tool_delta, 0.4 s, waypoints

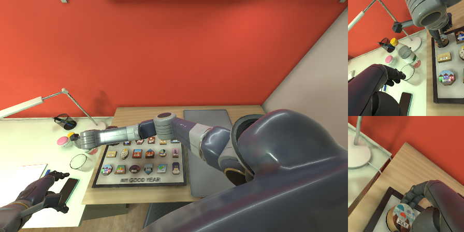R -352 627 314, -5 100 -4, -1 4 100, 44, tips 15 16 124, 25 75 125, 6 75 125, -10 43 56, -22 42 51. L -384 487 43, 0 100 1, 51 0 -86, 96, tips 15 12 123, 21 -106 124, 4 -106 125, -13 -107 122, -28 -104 102. Base. Head -31 52. Camera 673, 0 79 62, 100 0 0

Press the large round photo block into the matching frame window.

R498503510500500500485t503522496i497488498m500490498r500499500l501500500 L500500500500499500500 B500500500
